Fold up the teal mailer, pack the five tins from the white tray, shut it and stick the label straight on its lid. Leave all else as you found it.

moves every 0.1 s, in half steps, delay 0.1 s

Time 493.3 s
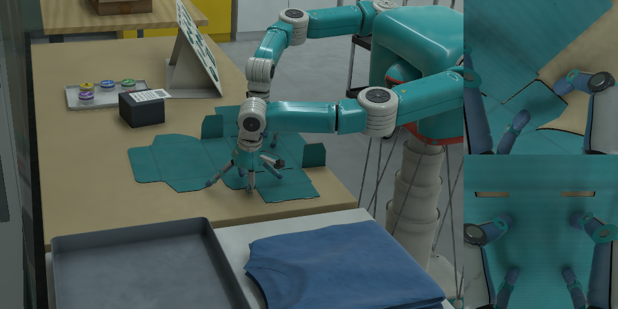C527 R522705676501600500587500450085t500450623i550500623m500549623r450500623e549637742 L512706613494597522526523406040t500527612i595500610m500473611r405500609e586648600

L494504515
L492502519
Ri504500502 L493502517
Rm500504500
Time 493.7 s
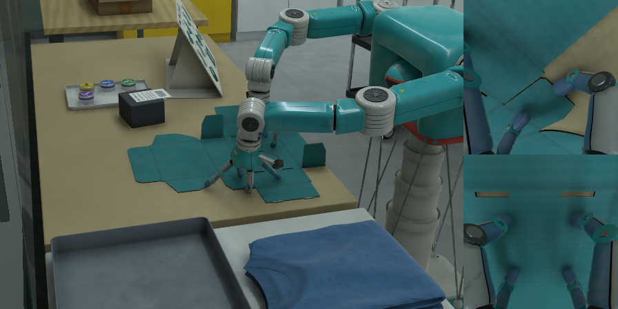C527 R522705676501600501587500450086t500450623i550500623m500549623r450500623e549638742 L511707616494598521526522406041t500528611i595500610m500473611r405500609e586648602

L496504509t500498500
Lt500497500
Rr499500501
Lt500496500
hold
L496500509508502501500t500495500
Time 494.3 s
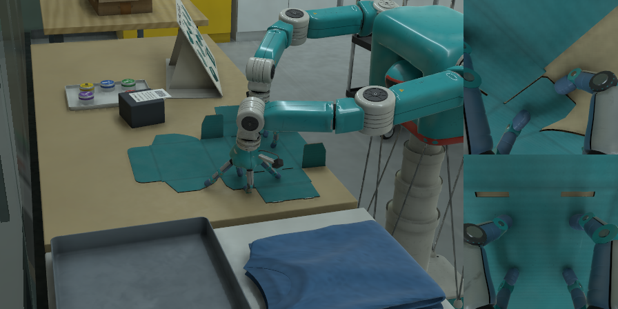C527 R522705676500600501587500450087t500450623i550500623m500550623r450500623e549637742 L511707616494598521526522406042t500529611i595500610m500473611r405500609e585648603

L495496511520502504500
L497490512530500506500t500494500
L497488512536500508500t500493499
Rm500502500 L497484512533502509500t500492498
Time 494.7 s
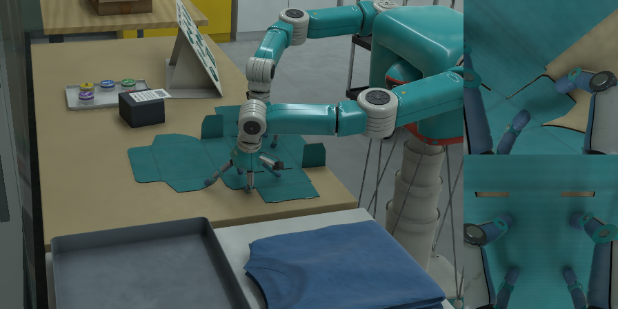C527 R522705676500600501587500450087t500450623i550500623m500550623r450500623e549637742 L510705616491595531526532409043t500530613i595500610m500473611r405500609e587649600

Rr499500501 L497478512531502508500t500491497
Ri503500502 L496470516526502506500t500490496
Rr499500501 L495464522519502506500t500489495
Rm500501500 L493460527
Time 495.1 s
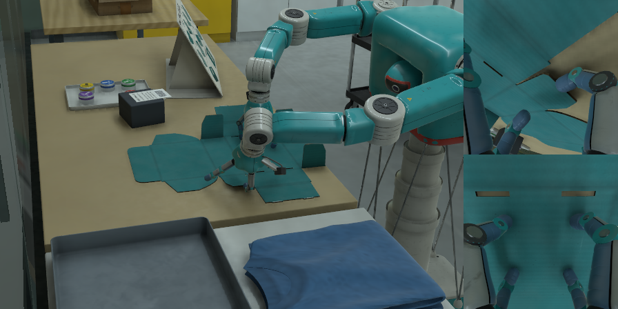C527 R522705676500600501587500450088t500450623i551500623m500551623r450500623e549637742 L510701616486586549523551417043t500530613i595500610m500473611r405500609e589651595

L493460534503500499500t500491497
Rm500500501 L491468544494504500500
Ri502500501 L491486553486512503500t500498501
Rm500499500 L492496562484520507500t500502503
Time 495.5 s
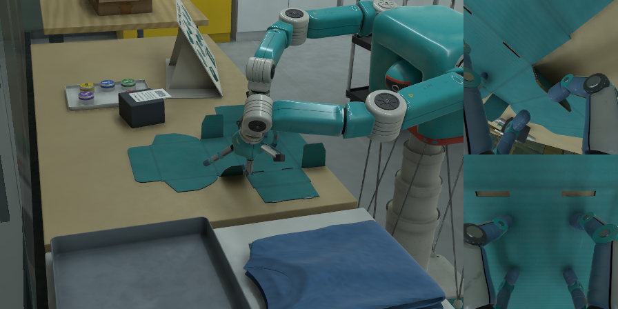C527 R522705676500600501587500450088t500450623i551500623m500551623r450500623e549637742 L509693621486585550522552417032t500519607i595500609m500473611r405500609e589647595

L494496567488526508500t500505505
Ri501500502 L494494567493530512500t500507506
Rm500498500 L493494564492530514500t500506504
L492508562493528512500t500505502
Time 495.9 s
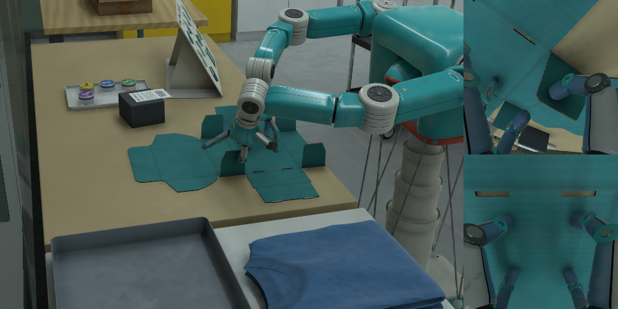C527 R522705676500600500587500450088t500450623i551500622m500551623r450500623e549637742 L508691634488589544503545411036t500522610i595500609m500473611r405500609e586646601

L492522557494524510500
Ri500500503m500497501 L492532546497518507500t500502500
L492536536498508504500
L492536525
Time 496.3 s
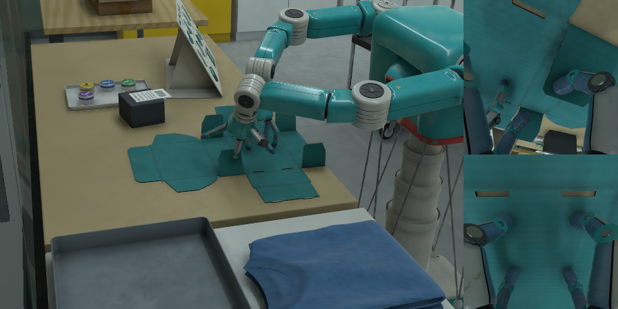C527 R522705676500600500587500450088t500450623i551500623m500551623r450500623e549637742 L507695646489590542483540410041t500528612i596500609m500473611r405500609e583647608

L494532515500500500500
Ri500500502m500496500 L496524509t500499499
Ri499500502 Li501500499
hold
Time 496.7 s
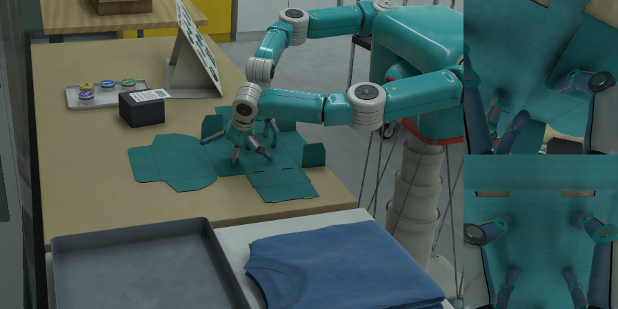C527 R522705676501600501587500450087t500450623i551500623m500551623r450500623e549637742 L506702649488590542482540410041t500528612i596500609m500473611r405500609e582650612

Rm500496500 Lt500499500
hold
L500490494
Ri499500502 L504466480501498498500t500499500
L507438462497494497500
